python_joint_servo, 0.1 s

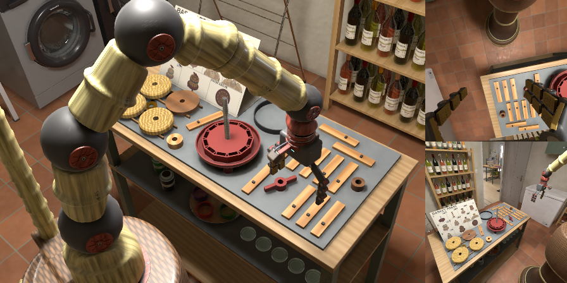R joints 13 7 29 103 0 41 -14, 519 -111 310, 0 0 -100, -2 100 0, 132. Torso joints 410. Base. Camera -109 -673 1315, 40 58 -71, 78 -62 -7
arm.servo_j([0.222, 0.114, 0.503, 1.798, 0.001, 0.717, -0.239])
arm.gripper.move(0.132)
torso.move(0.410)
base.move(0.000, 0.000, 0.000)

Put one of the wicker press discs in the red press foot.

arm.servo_j([0.101, 0.096, 0.526, 1.832, 0.026, 0.673, -0.199])
